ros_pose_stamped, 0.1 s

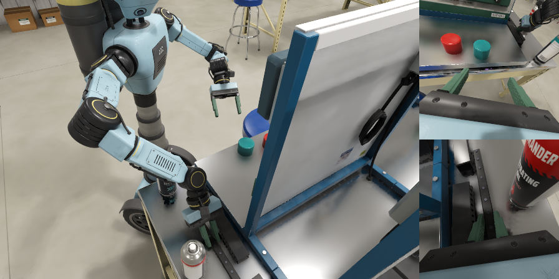R 472 -582 18, 43 -44 -79, -71 -71 1, 21. L 417 -85 118, 38 -74 -56, -89 -45 -1, 86. Camera 530 -920 793, -16 69 -71, 97 24 2
right_pose: {position: {x: 0.4722, y: -0.5817, z: 0.0177}, orientation: {x: 0.874, y: -0.360, z: 0.300, w: 0.127}}
right_gripper: {position: 0.0210}
left_pose: {position: {x: 0.4169, y: -0.0854, z: 0.1181}, orientation: {x: 0.751, y: -0.464, z: 0.400, w: 0.244}}
left_gripper: {position: 0.0864}

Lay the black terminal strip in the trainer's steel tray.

right_pose: {position: {x: 0.4722, y: -0.5817, z: 0.0257}, orientation: {x: 0.874, y: -0.360, z: 0.300, w: 0.127}}
right_gripper: {position: 0.0005}
left_pose: {position: {x: 0.4168, y: -0.0854, z: 0.1181}, orientation: {x: 0.751, y: -0.464, z: 0.400, w: 0.244}}
